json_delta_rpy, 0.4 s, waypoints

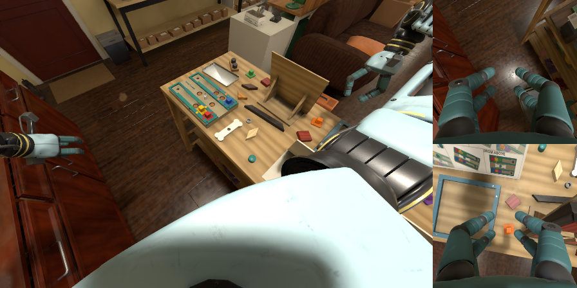R 236 -672 232, -18 39 -91, 91 41 0, 32, tips 19 -24 131, 19 24 131, -19 24 131, -19 -25 131. L 543 299 166, 40 -13 -90, -31 -95 0, 32, tips 19 24 131, 19 -23 131, -19 -24 131, -19 24 131. Base. Camera 111 -32 605, 43 -23 -88, -47 -88 0

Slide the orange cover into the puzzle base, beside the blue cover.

{"right": {"position": {"x": 21.4, "y": -7.7, "z": -61.1}, "rotation": {"roll": 2.3, "pitch": 0.8, "yaw": -40.9}, "thumb": {"thumb_x": 0.0, "thumb_y": -0.1, "thumb_z": -0.7}, "index": {"index_x": 0.0, "index_y": 0.2, "index_z": 0.1}, "middle": {"middle_x": 0.0, "middle_y": 0.0, "middle_z": 0.1}, "ring": {"ring_x": 0.0, "ring_y": 0.1, "ring_z": 0.1}}, "left": {"position": {"x": 0.1, "y": -0.2, "z": -0.1}, "grip": 0.29, "thumb": {"thumb_x": 0.0, "thumb_y": 0.2, "thumb_z": 0.0}, "index": {"index_x": 0.0, "index_y": 0.0, "index_z": 0.1}, "middle": {"middle_x": 0.0, "middle_y": -0.8, "middle_z": 0.2}, "ring": {"ring_x": 0.0, "ring_y": 0.7, "ring_z": 0.2}}, "base": {"forward": -0.1, "left": -0.1, "turn_left": 0.0}}
